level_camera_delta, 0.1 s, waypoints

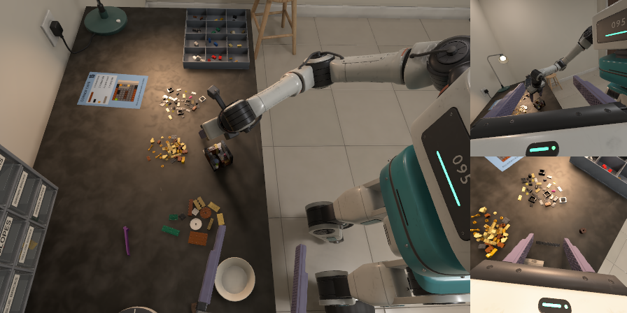R -35 776 513, -26 87 42, 86 0 52, 78. L 64 498 100, 19 7 98, 97 11 -20, 128. Camera 1543, 4 88 47, 100 -4 0

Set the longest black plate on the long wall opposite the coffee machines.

R500501500500499500499 L500500500
